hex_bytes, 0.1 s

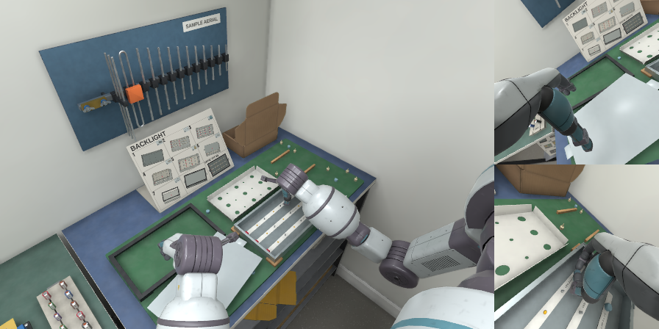R 184 918 844, -1 100 0, 41 0 91, 1, tips 24 42 133, 28 72 136, 9 56 79. L -161 773 447, 0 100 1, 71 0 -70, 119, tips 21 14 152, 30 -130 154, 6 -130 154. Base. Camera 1783, 1 65 76, 100 -1 0

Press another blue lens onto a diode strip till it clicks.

7FB7FF803800800800FFF800800800800800800800800800800800800800800800000800800800800800800800800800800800800
